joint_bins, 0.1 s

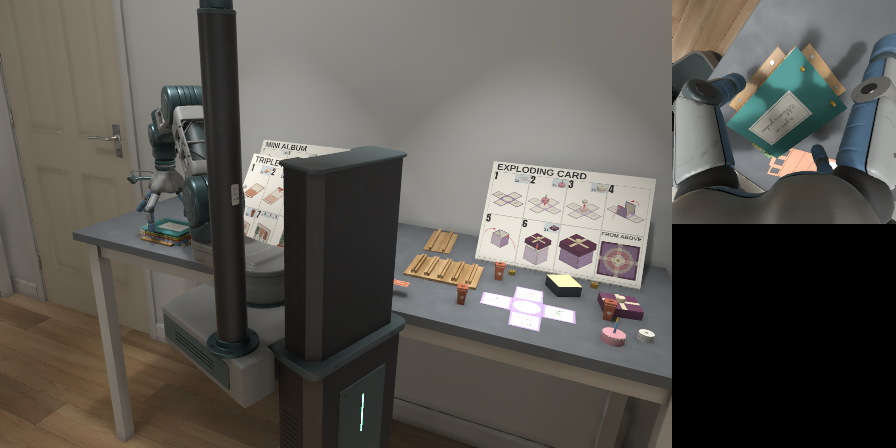R joints -5 19 38 81 0 60 56, 670 -94 57, 0 0 -100, 34 -94 0, 132, tips 0 -76 158, 123 0 139, 0 75 157, -123 0 139. Torso joints 583. Base. Camera -678 553 557, 66 -68 -33, -71 -70 3

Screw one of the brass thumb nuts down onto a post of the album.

128 128 128 126 128 130 128 211 128 128 128 128 128 128 128 128 128 128 128 128 128 128 128 128
